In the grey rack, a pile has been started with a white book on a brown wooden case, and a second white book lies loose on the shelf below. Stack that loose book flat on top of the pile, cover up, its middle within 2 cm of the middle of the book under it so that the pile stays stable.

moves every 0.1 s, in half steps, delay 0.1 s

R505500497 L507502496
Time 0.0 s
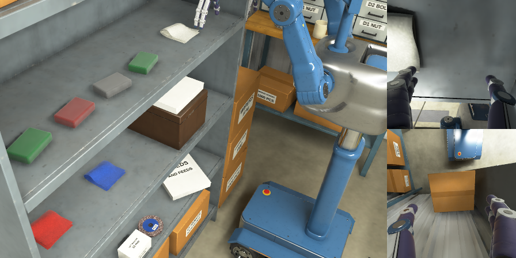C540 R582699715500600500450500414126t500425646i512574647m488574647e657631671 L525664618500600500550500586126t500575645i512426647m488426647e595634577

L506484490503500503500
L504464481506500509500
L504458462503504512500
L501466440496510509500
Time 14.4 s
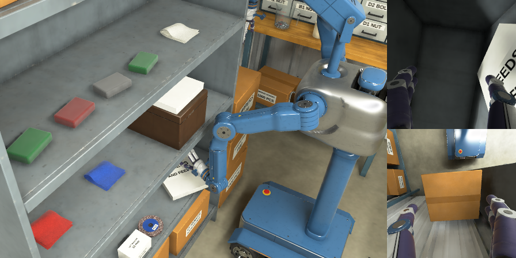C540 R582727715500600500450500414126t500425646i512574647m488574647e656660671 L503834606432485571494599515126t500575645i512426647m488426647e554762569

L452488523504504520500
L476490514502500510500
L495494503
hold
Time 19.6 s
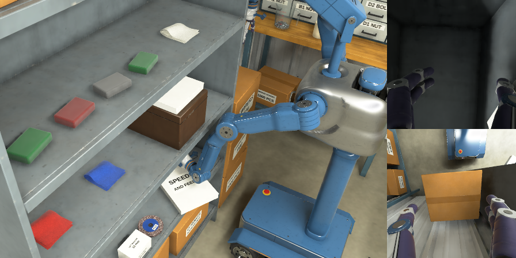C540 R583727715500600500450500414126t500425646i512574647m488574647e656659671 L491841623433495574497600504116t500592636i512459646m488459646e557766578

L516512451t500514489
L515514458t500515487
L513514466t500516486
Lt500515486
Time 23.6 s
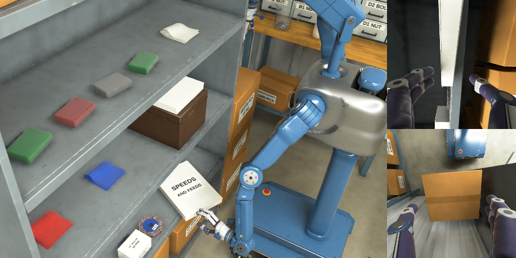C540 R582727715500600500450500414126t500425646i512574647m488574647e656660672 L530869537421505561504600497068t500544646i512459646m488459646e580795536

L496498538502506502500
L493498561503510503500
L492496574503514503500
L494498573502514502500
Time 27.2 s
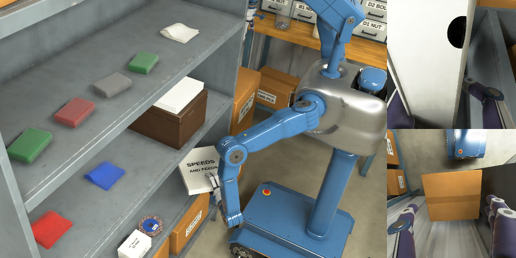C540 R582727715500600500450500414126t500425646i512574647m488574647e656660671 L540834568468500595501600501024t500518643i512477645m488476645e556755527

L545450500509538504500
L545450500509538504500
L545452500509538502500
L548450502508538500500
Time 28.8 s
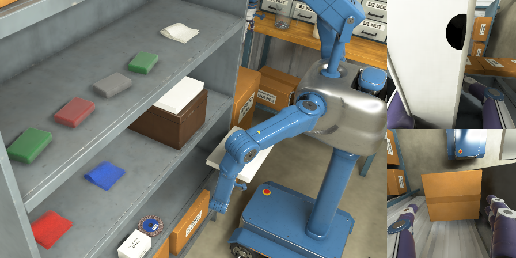C540 R582727715500600500450500414126t500425646i512574647m488574647e656660671 L566811569537491592503600508024t500518643i512477645m488476645e562736512

L505488497
L505486497
hold
hold
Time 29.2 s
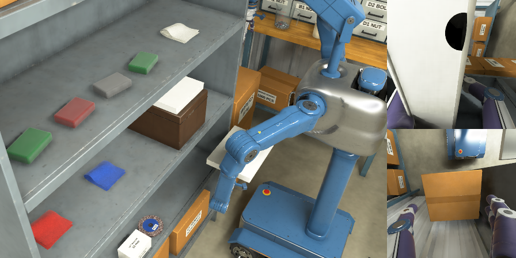C540 R582727715500600500450500414126t500425646i512574647m488574647e656660671 L566811569537491592503600508024t500518643i512477645m488476645e562736511

hold
R506496499 L503488495
R506488499e460512523 L505480495e475498536
R505474497e460500523 L505466497e476484538
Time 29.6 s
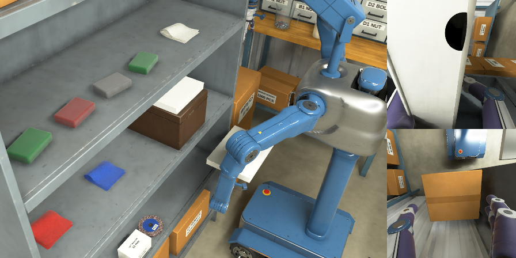C540 R582727715500600500450500414126t500425646i512574647m488574647e656660671 L566811569537491592503600508024t500518643i512477645m488476645e562736511

R505462497e460488523 L505454497e474472541
R506454499e460482523 L505446497505500497500e477464536
R506446499e460482523 L505438497e485458524
R506448499e460484523 L503438497e486458520
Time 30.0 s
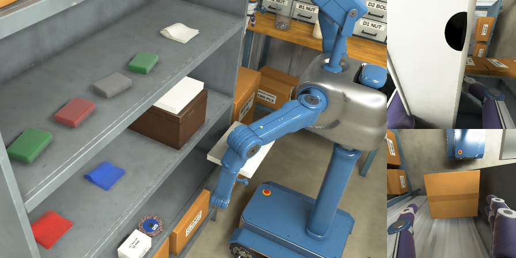C540 R582717715500600500450500414126t500425646i512574647m488574647e657651671 L567801569537491592504600509024t500518643i512477645m488476645e563727509

R505456497e458484524 L505446495506502499500e478462532
R505464497e458488524 L505454495e472468541
R504466499e458488524 L503458497e470470542
R506466499e459488526 L503456497e473470537
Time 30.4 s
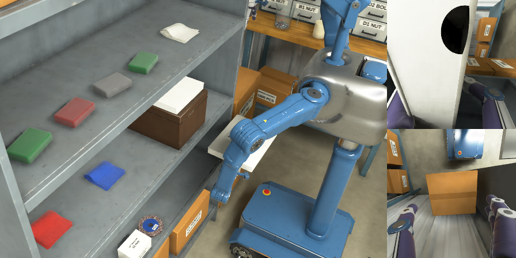C540 R582709715500600500450500414126t500425646i512574647m488574647e657645671 L566793569538490592503600509024t500518643i512477645m488476645e564721508

R506466499e459488526 L505458495e472470539
R507464496e456488524 L507454494e473468537
R505466497e456488524 L507458496505500497500e472470541
R505468497e456490524 L505460497e470470542
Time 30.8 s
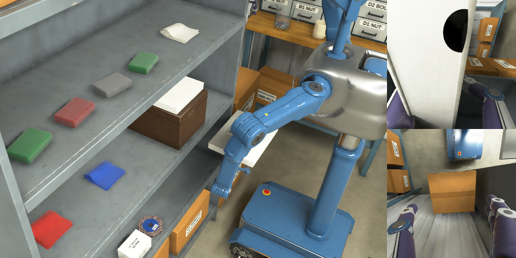C540 R582702715500600500450500414126t500425646i512574647m488574647e657638671 L567786569538490592504599509024t500518643i512477645m488476645e564714508

R504468499e457490526 L503460495e473470537
R506468499e457490526 L503458495e473468537
R506466499e457488526 L505456497e473466537
R506466499e457488526 L505458497e470468542
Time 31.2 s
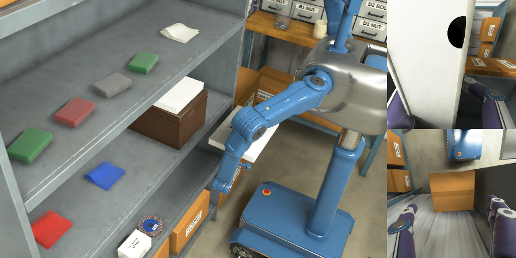C540 R582695715500600500450500414126t500425646i512574647m488574647e657630671 L566779569538490592504599510024t500518643i512477645m488476645e564705508

R506466499e455490527 L505460497e470470542
R505470497e455492527 L505460495e472470539
R505468497e455490527 L505458495e473468537
R505466497e455490527 L505458495e472468539
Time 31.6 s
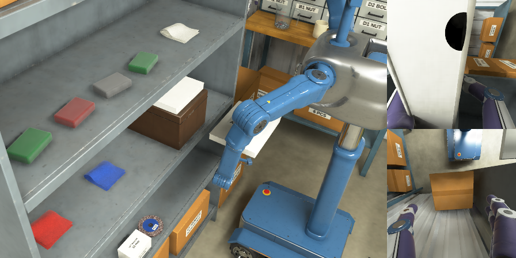C540 R582688715500600500450500414126t500425646i512574647m488574647e657623671 L566772569538490592504599510024t500518643i512477645m488476645e564699508

R506466499e455490527 L505458497e470468542
R506468499e455490527 L505458497e470468542
R506470499e455488527 L505460497e467470546
R506478499e455490527 L505470495e460478558
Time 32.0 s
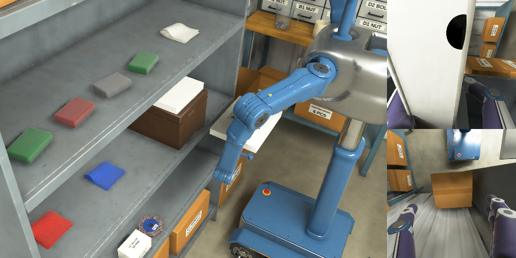C540 R582683715500600500450500414126t500425646i512574647m488574647e657618671 L566766569538490592504599510024t500518643i512477645m488476645e564694508

R505488497e455500527 Le459492563
Re455516527
hold
R506496499
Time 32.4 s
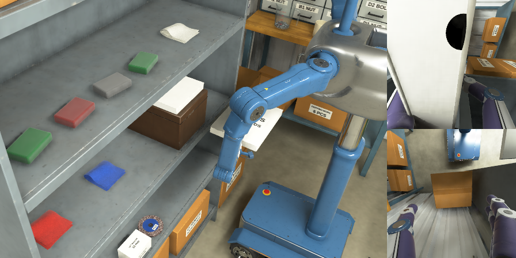C540 R582681715500600500450500414126t500425646i512574647m488574647e657613671 L566765569538489592504599510024t500518643i512477645m488476645e561691512

hold
L505484495
L500470490509500496500
L495450485515500495500
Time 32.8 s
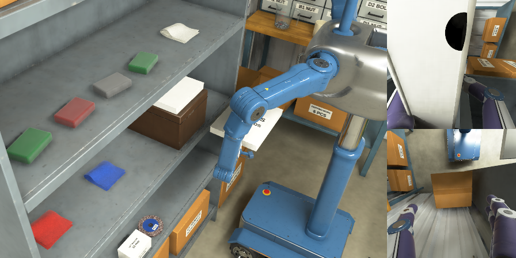C540 R582681715500600500450500414126t500425646i512574647m488574647e657613671 L566764569538489592504599510024t500518643i512477645m488477645e562691512

L487424478523502493500
L484404475529506493500
L482394475534506496500
L483388481537506500500
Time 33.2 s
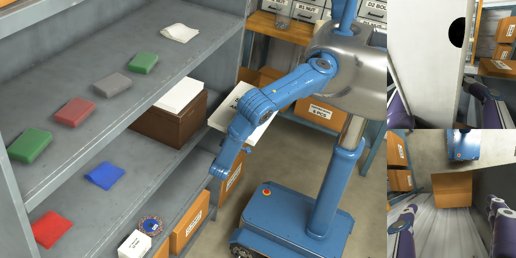C540 R582681715500600500450500414126t500425646i512574647m488574647e657613671 L562749565540474588508597525024t500518643i512477645m488477645e567688505

L483388489536510504500
L483390498532514507500
L479388509523518509500
L475394516510522508500
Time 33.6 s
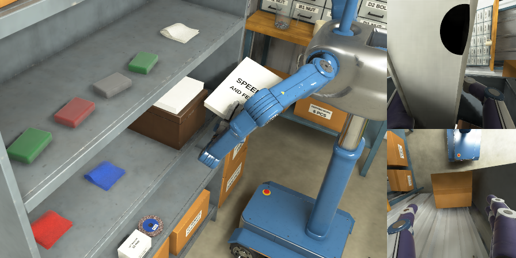C540 R582681715500600500450500414126t500425646i512574647m488574647e657613671 L556726565551459575506589545024t500518643i512477645m488477645e571683500

L465400516497518503500
L451412511485512497500
L436426498478500493500
L427442486477490489500
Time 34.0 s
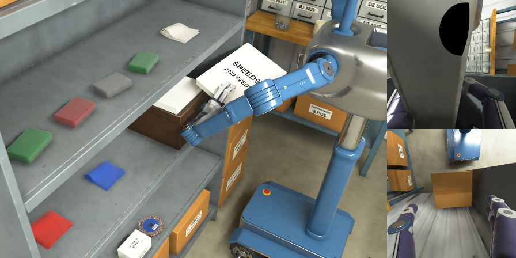C540 R582681715500600500450500414126t500425646i512574647m488574647e657613671 L546712569560467573508593536024t500518643i512477645m488477645e570676503

L424450472479482488500
L426456461482478492500
L430460452486474493500
L435464449491472496500
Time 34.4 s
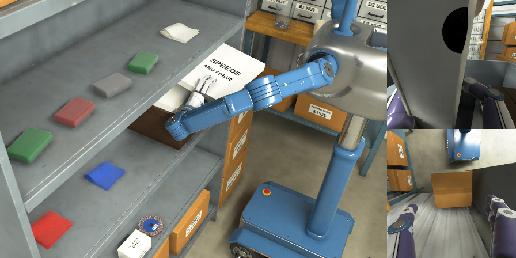C540 R582681715500600500450500414126t500425646i512574647m488574647e657613671 L527705564549478585508598520024t500518643i512477645m488477645e570672504

L436466443495468497500
L439472440497466497500
L439478438500464498500
L442484441500464500500
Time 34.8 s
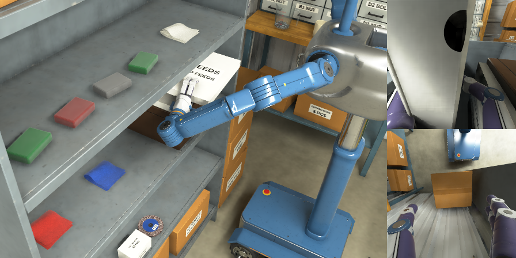C540 R582681715500600500450500414126t500425646i512574647m488574647e657613671 L510701553529483594506599516024t500518643i512477645m488477645e569673504

L438494452500462500500
L440506468502462500500
L444518496504466499500
L451526519506470501500
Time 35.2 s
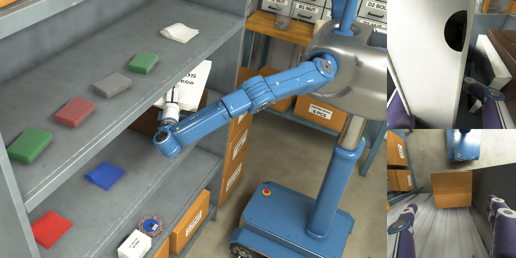C540 R582681715500600500450500414126t500425646i512574647m488574647e657613671 L493703544504485599501599515024t500518643i512477645m488477645e565677508

L464530531506476501500
L478530532502482500500
L494528520493488497500
L506526509483492498500
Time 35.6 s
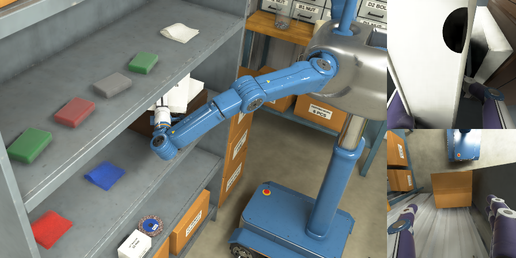C540 R582681715500600500450500414126t500425646i512574647m488574647e657613671 L482711549490485598500599515024t500518643i512477645m488477645e560681515

L515520501481496498500
L516510498485498499500
L516502498
L512496499496498501500
